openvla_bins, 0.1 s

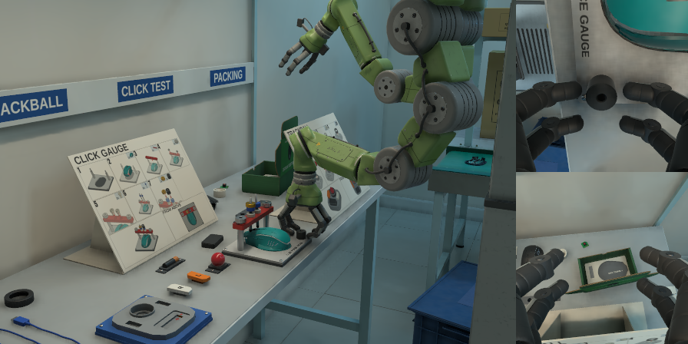R 114 -347 1855, -58 62 53, 53 -21 82, 74, tips 18 -45 146, 18 45 147, -18 45 147, -18 -45 147. L 122 171 1512, -1 97 25, -89 -12 45, 35, tips 19 26 131, 18 -26 131, -18 -25 131, -18 25 131. Base. Camera 562, 1 -97 -25

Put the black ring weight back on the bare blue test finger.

128 128 128 128 128 128 151 128 128 128 128 128 128 128 128 128 128 128 128 128 128 128 128 128 128 59 128 124 128 128 132 128 128 132 127 128 124 128 128 128 128
